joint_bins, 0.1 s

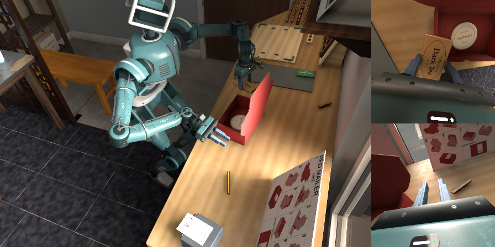R joints 72 62 -87 123 3 -62 87, 565 -242 134, 95 -1 -30, -1 -100 1, 26. L joints 90 31 -76 94 88 -102 49, 489 117 154, 6 -1 -100, -24 -97 0, 57. Torso joints 307. Base. Camera 955 -978 1145, -43 53 -73, 83 54 -10

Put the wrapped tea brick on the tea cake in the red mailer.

128 128 128 128 127 128 128 60 129 111 125 112 125 130 138 98 129 128 128 128
